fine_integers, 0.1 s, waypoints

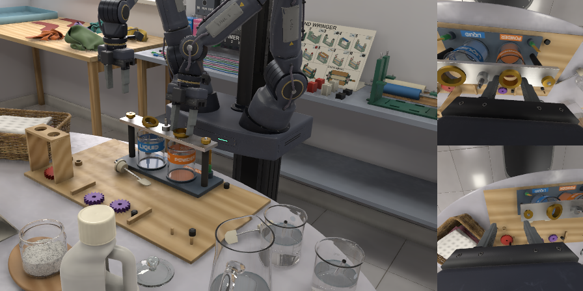R 378 -202 971, 0 0 -100, 0 100 0, 58. L 380 56 903, 26 4 -97, 1 100 5, 48. Base. Camera 1292 821 1385, -75 -52 -41, -59 81 5
37838,-20229,97121,29,31391,26,5836,37995,5623,90339,180,28816,653,4795,0,0,0

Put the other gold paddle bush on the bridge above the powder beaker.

37865,-20251,97114,37,31461,106,5836,38073,5756,90127,109,28839,265,3799,5,22,5
